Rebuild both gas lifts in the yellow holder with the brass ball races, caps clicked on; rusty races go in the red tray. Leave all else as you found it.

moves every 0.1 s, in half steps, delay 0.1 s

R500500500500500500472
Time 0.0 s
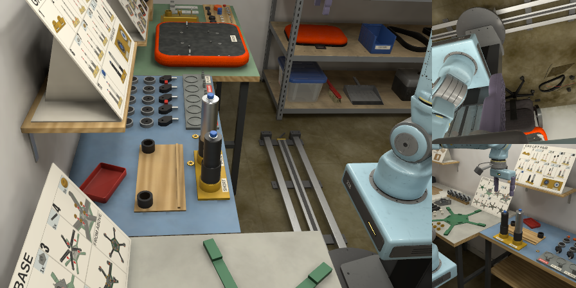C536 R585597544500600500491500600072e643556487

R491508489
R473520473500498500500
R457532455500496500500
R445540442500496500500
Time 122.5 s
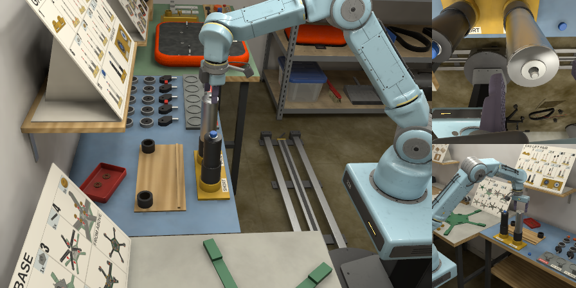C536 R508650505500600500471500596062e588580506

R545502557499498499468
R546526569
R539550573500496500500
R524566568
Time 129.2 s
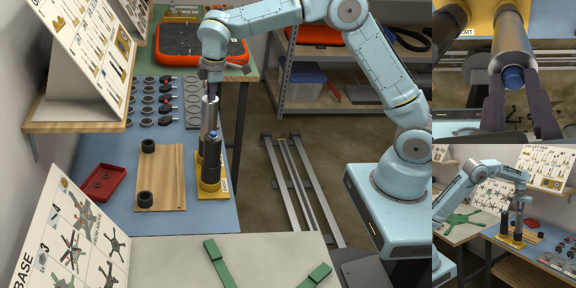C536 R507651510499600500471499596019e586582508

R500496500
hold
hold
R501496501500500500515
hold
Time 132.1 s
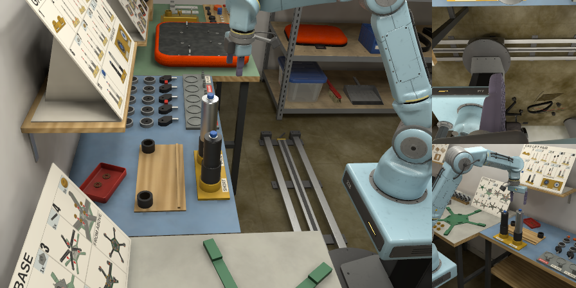C536 R524632511500600500471500596072e605569503

done
